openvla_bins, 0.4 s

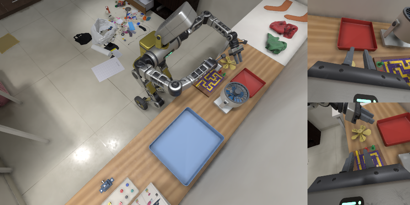R 493 -296 1153, 59 -21 78, 65 69 -31, 28. L 701 -336 1228, 41 88 24, -86 46 -22, 28. Base. Camera 1090, 1 -41 -91

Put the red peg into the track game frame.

done
